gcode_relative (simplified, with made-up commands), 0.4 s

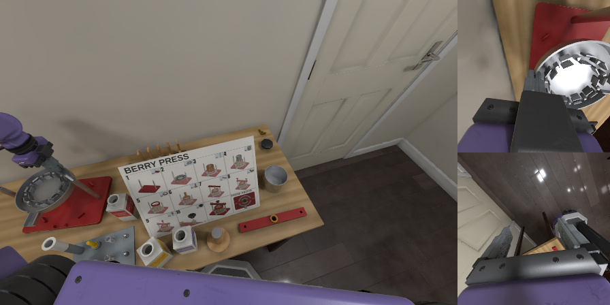R 450 -669 354, 0 0 -100, -100 6 0, 94. L 411 678 137, 0 -1 -100, -98 -17 0, 2. Base. Head 6 54. Camera 123 8 723, 58 6 -81, 10 -100 0

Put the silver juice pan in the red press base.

T2 G91 G1 X0.6 Y1.1 Z-51.3 A0.3 B0.0 C2.4 S0.0
